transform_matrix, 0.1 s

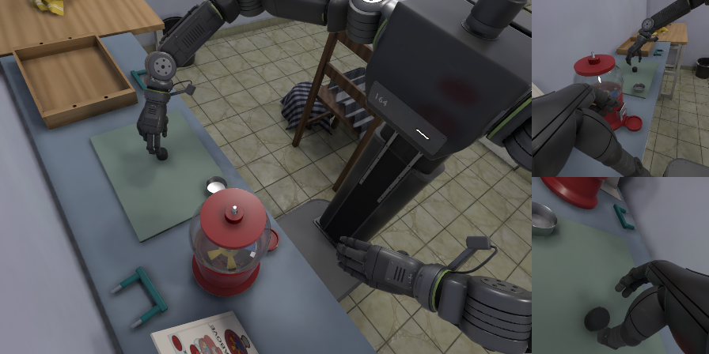R 516 -395 854, 0 0 -100, 71 71 0, 52, tips 12 7 105, 19 71 105, 6 71 105, -8 34 56, -18 33 49. L 364 162 1041, -43 -38 -82, -65 76 0, 81, tips 13 10 103, 18 -89 104, 3 -90 105, -11 -90 102, -24 -88 86. Base. Camera 704 176 1528, -45 -39 -80, -80 59 16
right matrix: -0.706 0.708 -0.003 0.516 0.708 0.706 0.003 -0.395 0.004 0.000 -1.000 0.854; gripper: 0.052; thumb: 0.012 0.007 0.105; index: 0.019 0.071 0.105; middle: 0.006 0.071 0.105; ring: -0.008 0.034 0.056; little: -0.018 0.033 0.049
left matrix: -0.622 -0.653 -0.431 0.364 -0.534 0.757 -0.377 0.162 0.572 -0.004 -0.820 1.041; gripper: 0.081; thumb: 0.013 0.010 0.103; index: 0.018 -0.089 0.104; middle: 0.003 -0.090 0.105; ring: -0.011 -0.090 0.102; little: -0.024 -0.088 0.086
base: 0.000 0.000 0.000

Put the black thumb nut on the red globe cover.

right matrix: -0.706 0.708 -0.003 0.517 0.708 0.706 0.003 -0.395 0.004 0.000 -1.000 0.828; thumb: 0.012 0.006 0.105; index: 0.019 0.071 0.106; middle: 0.006 0.072 0.105; ring: -0.009 0.034 0.055
left matrix: -0.622 -0.653 -0.431 0.364 -0.534 0.757 -0.376 0.162 0.572 -0.004 -0.820 1.041
